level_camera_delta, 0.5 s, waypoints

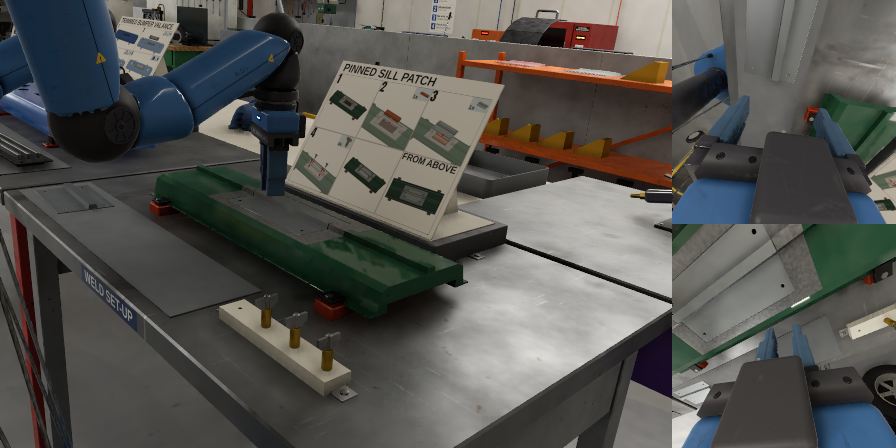R -83 265 941, 0 100 1, 38 1 -93, 24. L -434 273 1165, 0 100 0, 76 0 66, 94. Base. Camera 399, 2 32 95, 100 -7 0

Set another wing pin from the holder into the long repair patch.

R517509300499469500500 L500500500500500500500 B500500500
